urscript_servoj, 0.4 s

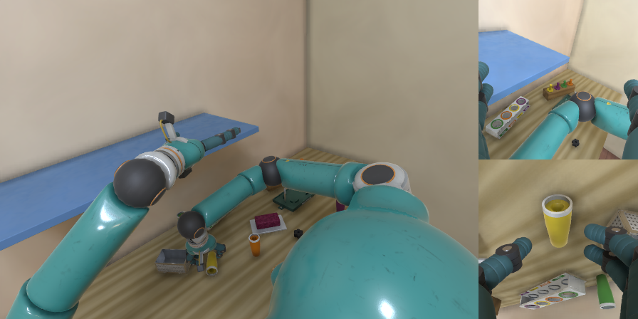R joints 95 29 -76 95 63 -100 36, 496 -36 88, 27 -27 -92, 67 75 -3, 51, tips 0 -35 145, 12 33 147, -12 33 147. L joints 88 51 -18 134 -113 61 -42, 394 -38 536, 43 -89 -11, -88 -45 13, 126, tips 0 75 145, 12 -74 147, -12 -74 147. Torso joints 441. Base. Camera -47 300 745, 63 -63 -45, -74 -66 -12
servoj([1.6608, 0.5148, -1.3326, 1.6542, 1.1043, -1.7470, 0.6256]) # right
rq_move(152) # right
set_thumb([0.000, -0.035, 0.145]) # right
set_index([0.012, 0.033, 0.147]) # right
set_middle([-0.012, 0.033, 0.147]) # right
servoj([1.5443, 0.8831, -0.3145, 2.3405, -1.9655, 1.0608, -0.7285]) # left
rq_move(0) # left
set_thumb([0.000, 0.075, 0.145]) # left
set_index([0.012, -0.074, 0.147]) # left
set_middle([-0.012, -0.074, 0.147]) # left
set_torso([0.441])
set_base([0.000, 0.000, 0.0000])

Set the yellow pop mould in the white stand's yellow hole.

servoj([1.5950, 0.4995, -1.3869, 1.5992, 1.0318, -1.6656, 0.6105]) # right
rq_move(155) # right
set_thumb([0.000, -0.033, 0.145]) # right
set_index([0.012, 0.031, 0.147]) # right
set_middle([-0.012, 0.032, 0.147]) # right
servoj([1.5455, 0.8833, -0.3142, 2.3405, -1.9649, 1.0614, -0.7281]) # left
